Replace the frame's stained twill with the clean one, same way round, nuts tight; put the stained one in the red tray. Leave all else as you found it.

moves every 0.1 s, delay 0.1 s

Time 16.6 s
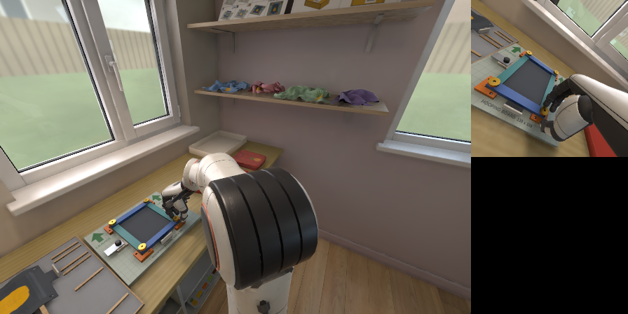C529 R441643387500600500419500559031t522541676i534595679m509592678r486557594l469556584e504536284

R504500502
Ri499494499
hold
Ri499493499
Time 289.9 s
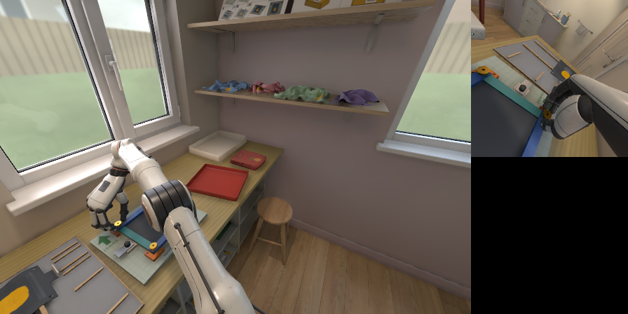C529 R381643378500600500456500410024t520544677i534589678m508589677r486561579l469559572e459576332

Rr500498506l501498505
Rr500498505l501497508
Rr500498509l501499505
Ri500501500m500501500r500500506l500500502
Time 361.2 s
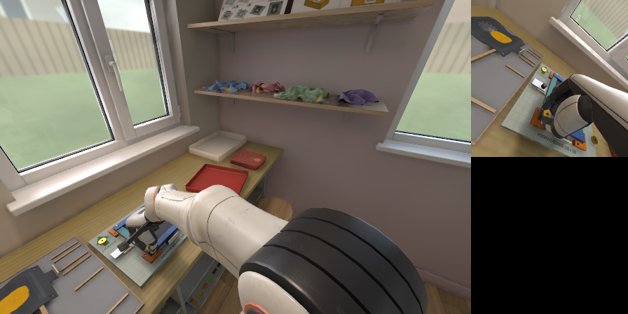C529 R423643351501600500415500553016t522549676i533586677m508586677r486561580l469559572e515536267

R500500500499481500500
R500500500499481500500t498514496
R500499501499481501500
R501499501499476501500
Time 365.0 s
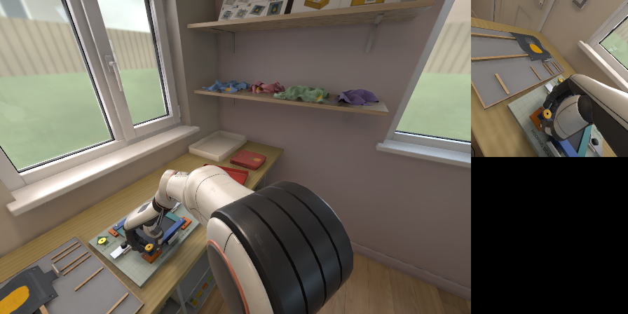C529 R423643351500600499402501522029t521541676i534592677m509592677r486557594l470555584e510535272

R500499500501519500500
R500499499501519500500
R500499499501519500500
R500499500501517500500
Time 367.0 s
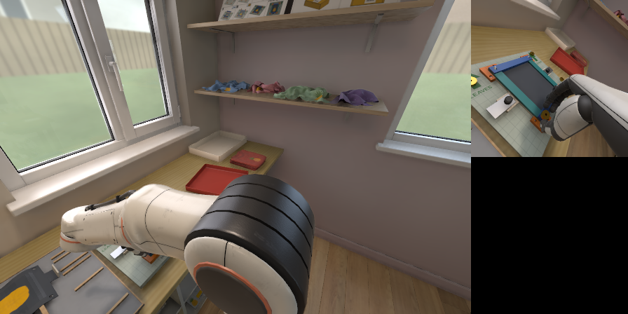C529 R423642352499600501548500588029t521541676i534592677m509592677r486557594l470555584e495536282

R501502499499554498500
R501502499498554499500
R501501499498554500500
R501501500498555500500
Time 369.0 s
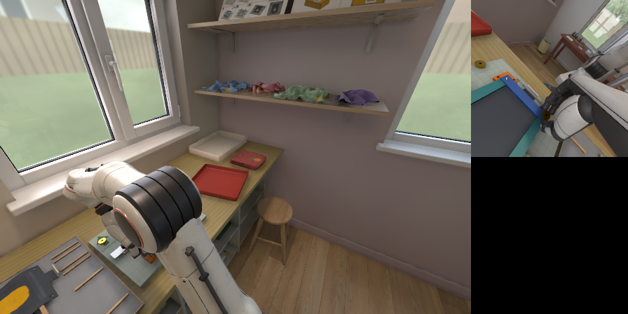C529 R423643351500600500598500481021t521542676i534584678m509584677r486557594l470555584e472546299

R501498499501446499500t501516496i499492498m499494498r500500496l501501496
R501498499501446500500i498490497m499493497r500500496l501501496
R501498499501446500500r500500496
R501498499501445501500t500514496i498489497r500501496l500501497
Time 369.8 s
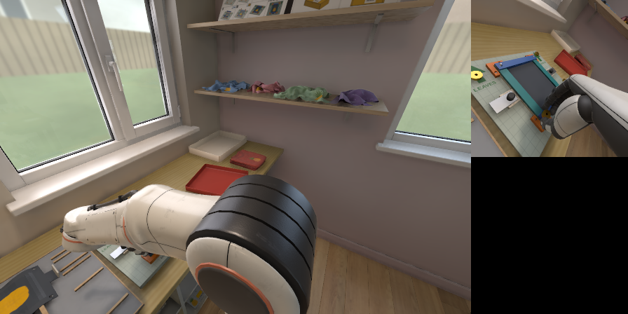C529 R423643351501600499504501600016t521547676i534584678m508583677r486558584l470558575e510535274

R501498498501470502500t501514496r500501497l500501497
R501499499500476501500r500502498
R500499499500477501500
R500499500500478502500
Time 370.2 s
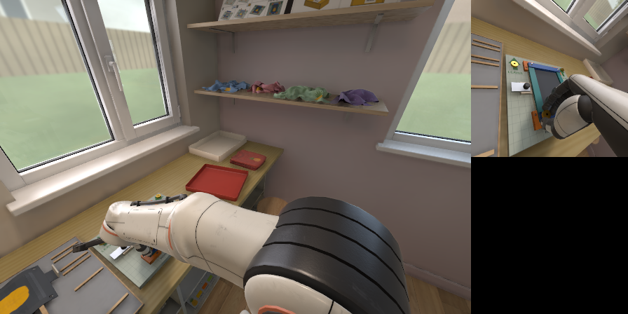C529 R423643351501600500459501591016t521547676i534584678m508583677r486560580l469559572e517536268

R501498500500481502500
R501498500500484501500
R501499500500485501500
R501499501500485501500
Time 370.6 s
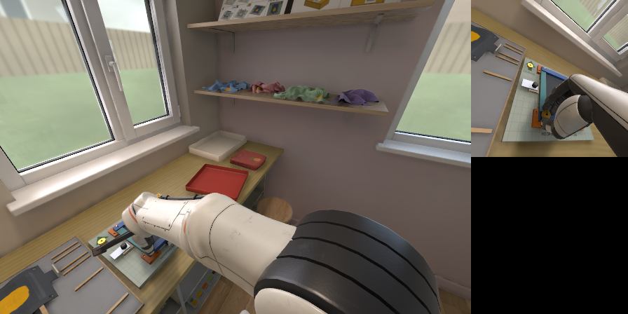C529 R423643351501600500435500576016t521547676i534584678m508583677r486560580l469559572e518536266

R501499501500485500500
R500499500499484500500
R501499500499484500500
R501499501500482500500
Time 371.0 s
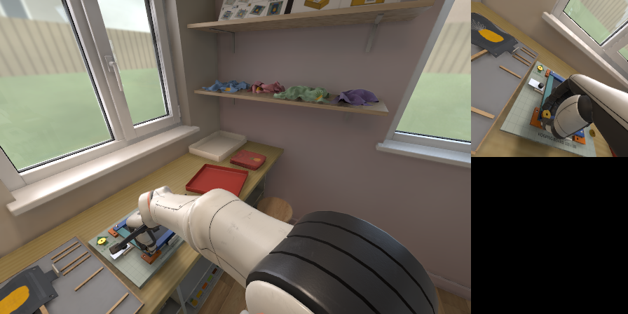C529 R423643351501600500419500558016t521546676i534584678m508583677r486560580l469559572e515536267

R500499500500481501500
R500499500499481501500
R501499500499481500500
R501499501500481500500
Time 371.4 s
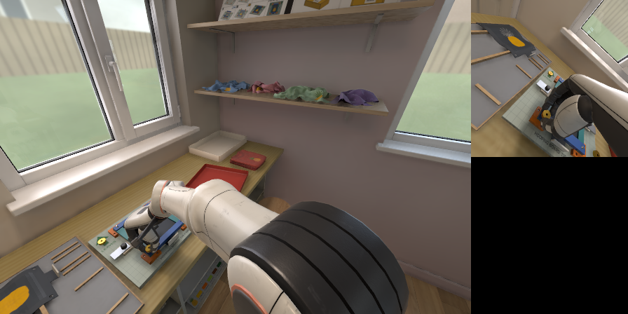C529 R423643351500600500407500537016t521546676i534584678m508583677r486560580l469559572e512536269

R501499500500476500500
R500499500499469500500
R500499501499465500500
R501500501499460500500
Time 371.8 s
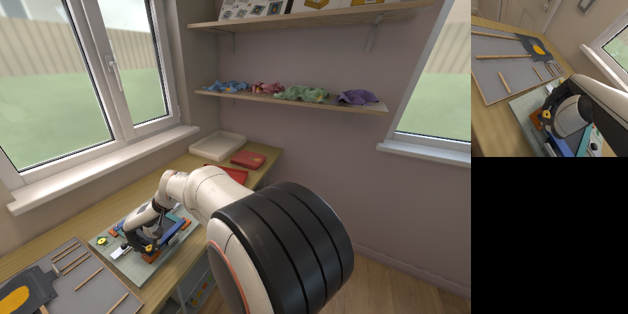C529 R423643351500600501400500493016t521546676i534584678m508583677r486560580l469559572e504535281

R501500500499455500500
R501500500499450499500
R501500500499447499500
R501499500498459499500
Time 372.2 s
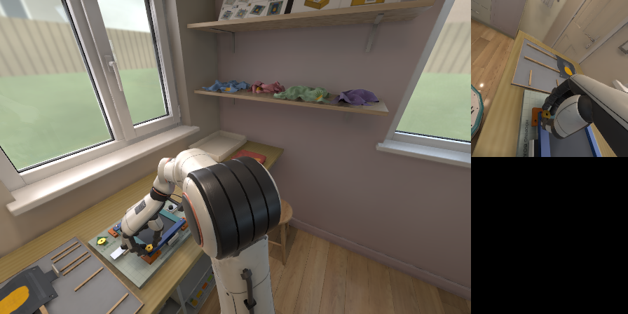C529 R423643351499600502429500430016t521546676i534584678m508583677r486560580l469559572e493540299

R501497500498481498500
R501496499
R501496499
R501498499500500499500
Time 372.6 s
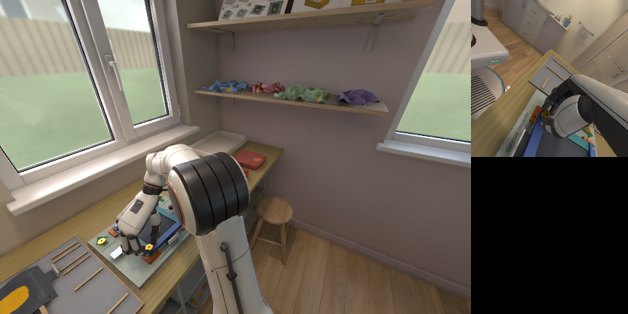C529 R423642351499600500450500413016t521546676i534584678m508583677r486560580l469559572e489542303

hold
hold
hold
R501500500t501507498i499495498m500497499
R501502500t501500500i500499500m500499500
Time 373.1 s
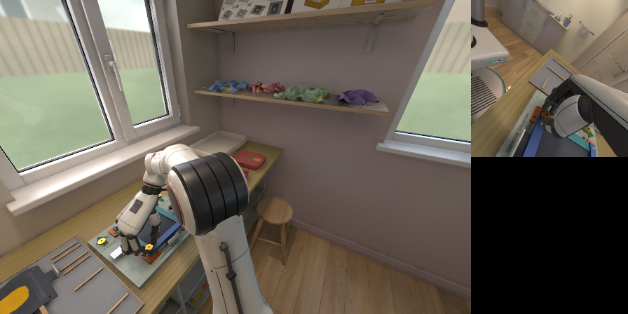C529 R423642351500600500450500413016t521546676i534584678m508583677r486560580l469559572e489542303

Rt500499500i500501500m500501500
R501499500500504500500t500499500i500502500m500502500
R501499500500523500500t500499500i500502500m500503500
R501499499501542500500t500498500i500503500m500503500
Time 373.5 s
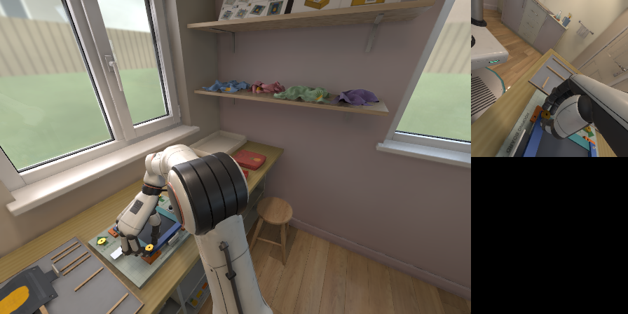C529 R423643351500600500448500415020t521544676i534586679m508584677r486560580l469559572e489542303

R502498499501550501500t500495500i500507499m500506500r500500504l501498504
R502498499501550501500r500498505l500498504
R501498499501545501500t500498500i500504500r500496506l501498508
R501498499502539501500t500501500m501502500r500498507l501498506
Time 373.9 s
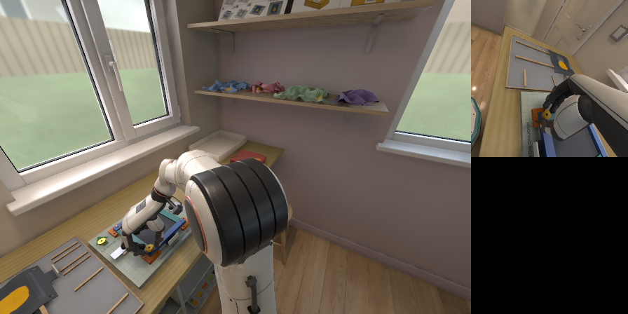C529 R423643351501600499406501467030t521540676i534592678m508590677r486559583l469557575e500536288

R501499499502536501500i500499500r500499506l500500505
R501499499502530501500m501501501r500501505l500500502
R501499499502523501500r500500503l500500503
R501499500502520500500r500500503
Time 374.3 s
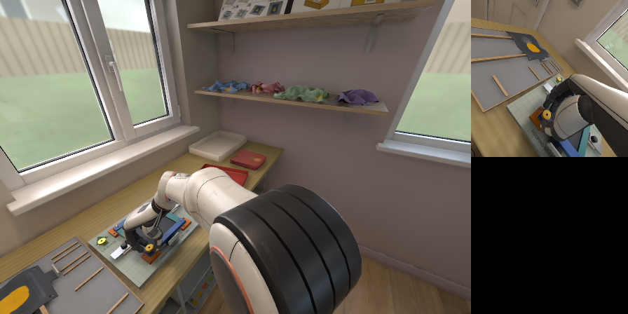C529 R423643351500600499402500521030t521541676i534592678m509592677r486557591l469556582e509535273

R500499499501519500500
R500499499501519500500l501499501
R500499499501518500500
R500498500501517500500
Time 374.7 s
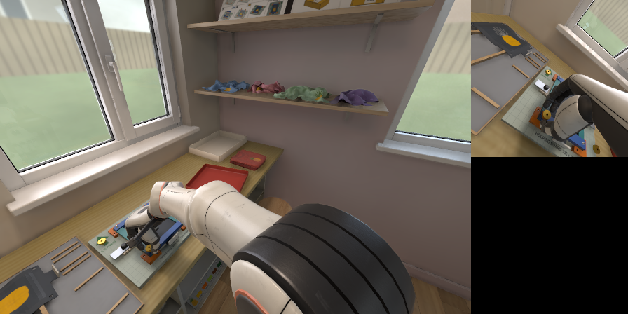C529 R423643351500600499415500552030t521541676i534592678m509592678r486557594l470555584e515536267

R500499500501516500500
R499499500501515500500
R500500499500516499500
R500500499500516499500
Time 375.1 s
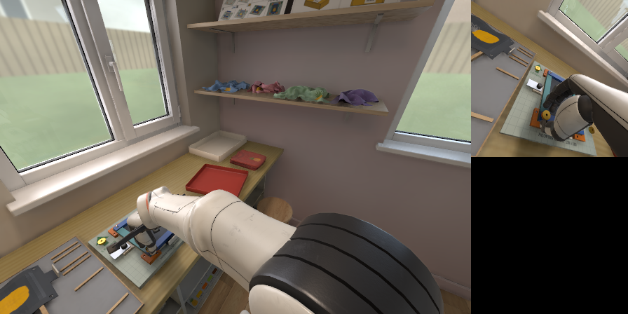C529 R423642351499600500428500569030t521541676i534592678m509592678r486557594l470555585e517536266

R500500500500516500500
R500500500500517500500
R500500499500520499500
R500500500500522499500
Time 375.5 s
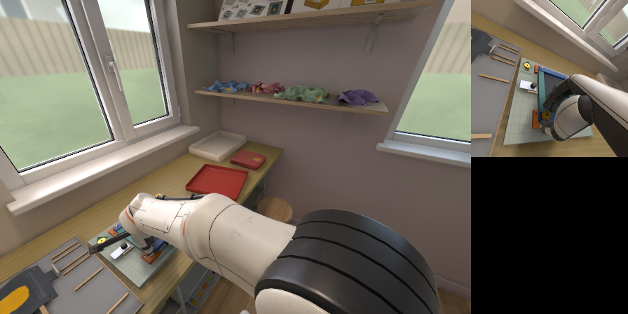C529 R423643351500600500451500587030t521541676i534592678m509592678r486557594l470555585e518536268

R500500500501523499500
R500499500501524500500
R500500500500532499500
R501500501499542499500
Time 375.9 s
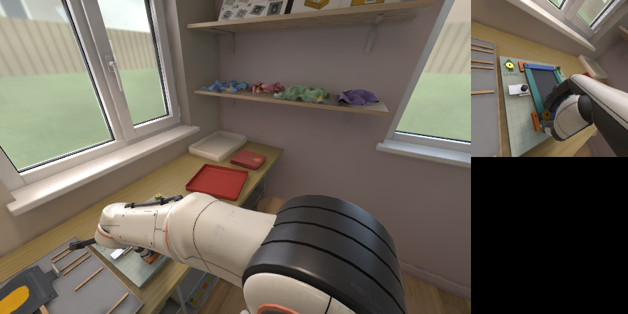C529 R423642351499600501480499598030t521541676i534592678m509592678r486557594l470555585e515536271

R500501500499549499500
R500501500500552499500
R500502500499553498500
R500502499499554498500
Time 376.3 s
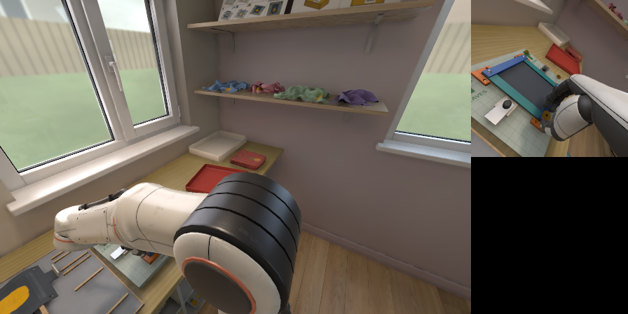C529 R423642352499600501557500582030t521541676i534592678m509592678r486557594l470555585e492537283

R500502499499554499500
R501502499498554500500
R501501499498554500500
R501501500498554500500
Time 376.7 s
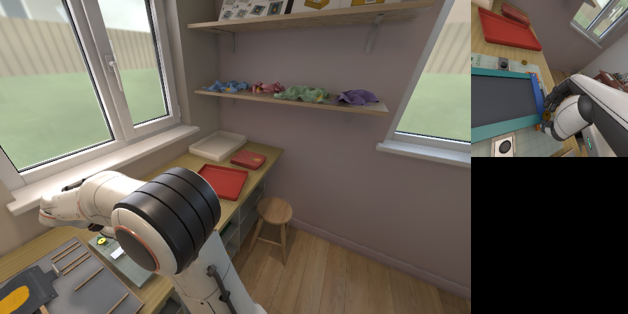C529 R423642351500600502599500514030t521541676i534592678m509592678r486557594l470555585e474544295

R501501500498554500500
R501501499498554501500
R501500499498540501500
R501499499498517501500
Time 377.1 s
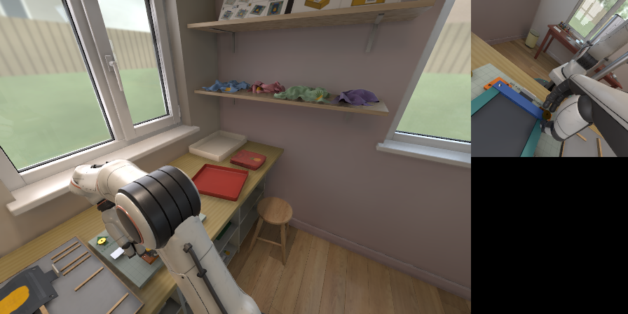C529 R423643351501600501579500439030t521541676i534592678m509592678r486557594l470555585e470549306

hold
hold
Rm500499500
R500500500t500505500i500494500m500494500
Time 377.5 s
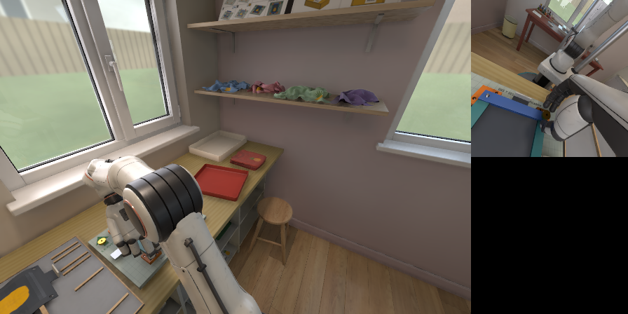C529 R423643351501600500575499433030t521541676i534592678m509592678r486557594l470555585e470549307

R500500499i500490500
R500499499i500495500m500494500
R500499499500497500500t500501500m500495500
R501499499500478501500t501505499i499498499m499498499r500500499l500501499
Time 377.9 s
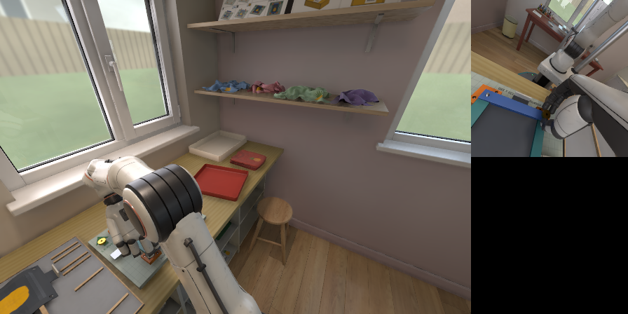C529 R423643351501600500575499434020t521544677i534586678m509586678r486557594l470555585e470550307

R501499499500457501500t501510497i499495498m499497497r500500496l501501496
R500499499500447500500t501513496i499494498m499497497
R500499499501446499500t500513496i499493498m500496498r500500496l501501496
R501498499501446500500t500513496i498491497m500495498r500500496l501501496
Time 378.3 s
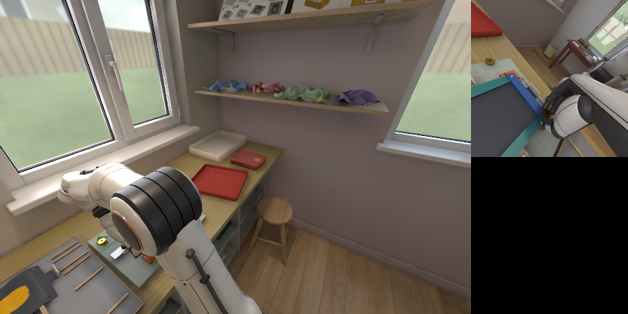C529 R423643351500600499600500491016t522548676i534586678m508584677r486557590l470556581e471546299

R501498499500446500500t501513496r500500496
R501498500501446500500i498490497m500494498r500501496l500501497
R500498499501447500500t502513496r500501496l500500497
R501498499501446501500
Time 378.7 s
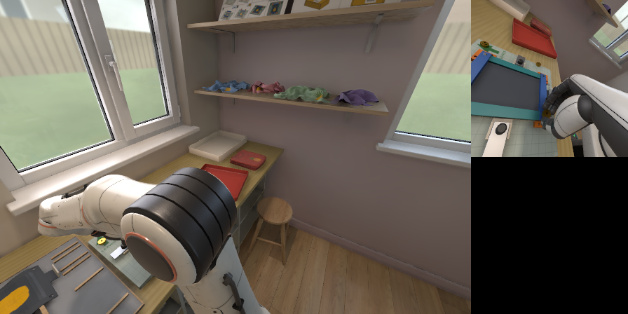C529 R423643351501600499567500574016t521548676i534586678m509584677r486557585l470558576e489537284

R501498499500446501500r499501496l500501497
R501498499500448501500
R501498499501451501500
R501498499501460502500r500502498l500501499
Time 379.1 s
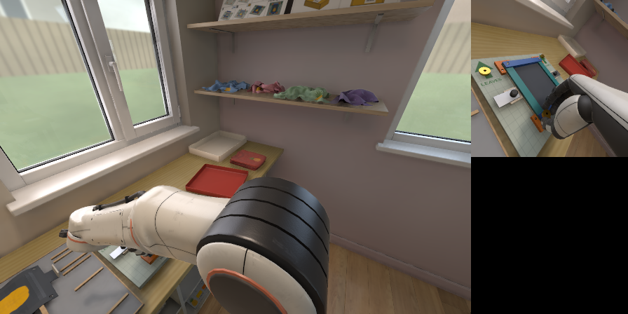C529 R423643351502600499504501600016t521548676i534586678m509584677r486558581l469558573e506535277

R501498499500470502500
R500499499500475502500
R500499499500477502500r499502499
R501499499500478502500
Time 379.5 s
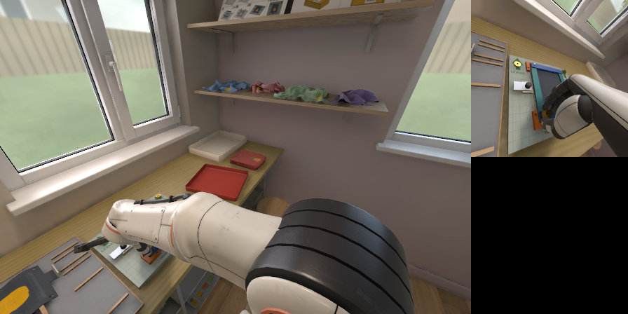C529 R422643351501600500454501589015t521548675i534586678m509584677r486560580l469559573e517536268

R501499500500481501500
R501499500500484501500
R500499500500485501500
R500499500500484501500
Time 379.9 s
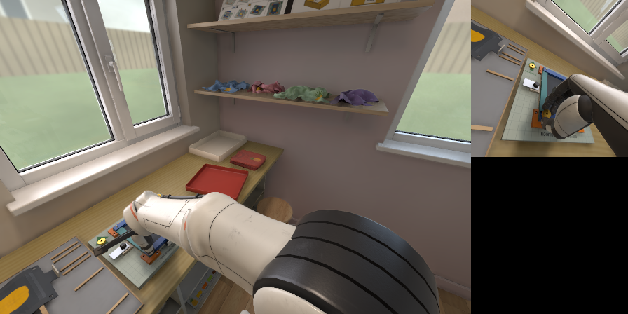C529 R423643351501600500434500576016t521548675i534586678m509584677r485561579l469559573e518536267

R501499500500484501500
R501499500500484501500
R501500500499484500500
R501500501499483500500
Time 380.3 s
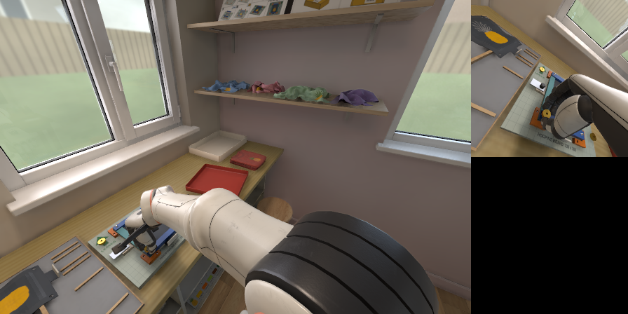C529 R423643351501600500416500555015t521548675i534586678m509584677r485561579l469559573e515536267

R500499501500481500500
R500500500500481501500
R501500500499481501500
R501500500499481500500i498490497m500496499
